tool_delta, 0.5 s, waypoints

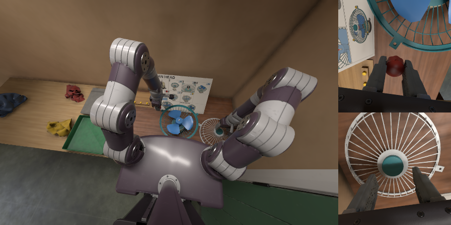R 367 750 254, -1 100 0, -99 -1 13, 63. L -74 686 389, -1 100 1, -22 1 -97, 31. Base. Camera 866, 0 89 45, 100 0 0

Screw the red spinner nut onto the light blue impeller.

R501494502501500499500 L612538494499500458469 B500500500
